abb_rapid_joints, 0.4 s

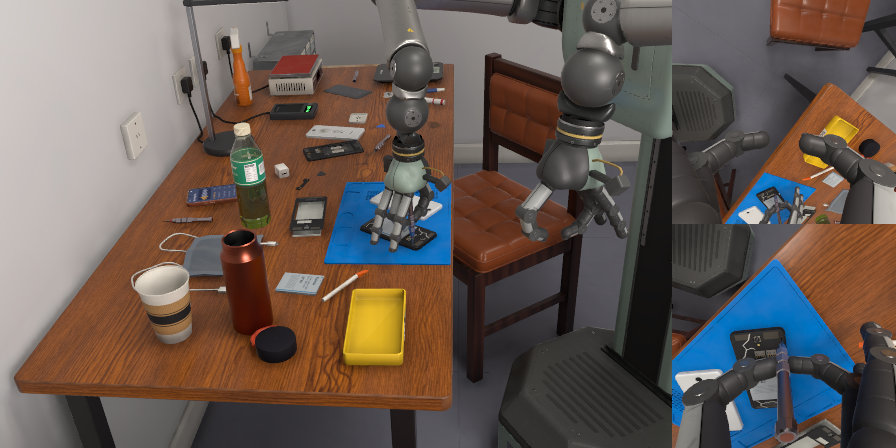R joints 103 23 -112 103 -71 8 146, 502 -95 61, 0 -1 -100, 92 39 0, 5, tips 0 -13 129, 23 81 144, 0 10 131, -23 81 144. L joints 137 55 -123 125 -77 14 -25, 473 287 217, 18 1 -98, 98 -2 18, 26, tips 0 23 129, 23 -102 129, 0 -21 131, -23 -102 129. Torso joints 631. Base. Camera 1066 996 770, -30 -81 -49, -92 39 -8
T_ROB_R: MoveAbsJ [103.2,22.8,-112.3,102.9,-71.0,7.8,145.9], vmax, fine, tool0;
T_ROB_R: g_MoveTo 5.2;
T_ROB_R: Set_thumb [0.0,-13.1,128.8];
T_ROB_R: Set_index [23.0,81.0,144.3];
T_ROB_R: Set_middle [0.0,9.7,130.5];
T_ROB_R: Set_ring [-23.0,81.0,144.3];
T_ROB_L: MoveAbsJ [136.8,55.2,-123.3,125.2,-76.9,14.3,-25.3], vmax, fine, tool0;
T_ROB_L: g_MoveTo 26.1;
T_ROB_L: Set_thumb [0.0,23.1,129.1];
T_ROB_L: Set_index [23.0,-102.4,129.1];
T_ROB_L: Set_middle [0.0,-20.7,131.1];
T_ROB_L: Set_ring [-23.0,-102.3,129.3];
Set_torso [630.8];
Set_base [0.0,0.0,0.0];

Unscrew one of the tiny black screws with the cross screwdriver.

T_ROB_R: MoveAbsJ [107.3,20.8,-118.2,103.6,-65.1,10.9,92.3], vmax, fine, tool0;
T_ROB_R: g_MoveTo 0.0;
T_ROB_R: Set_thumb [0.0,7.2,114.6];
T_ROB_R: Set_index [23.0,81.5,143.9];
T_ROB_R: Set_middle [0.0,-23.3,94.9];
T_ROB_R: Set_ring [-23.0,81.5,143.9];
T_ROB_L: MoveAbsJ [136.9,55.1,-123.2,125.1,-77.0,14.5,-25.4], vmax, fine, tool0;
T_ROB_L: g_MoveTo 26.5;
T_ROB_L: Set_thumb [0.0,23.6,129.2];
T_ROB_L: Set_index [23.0,-102.1,129.1];
T_ROB_L: Set_middle [0.0,-20.9,131.0];
Set_torso [629.7];
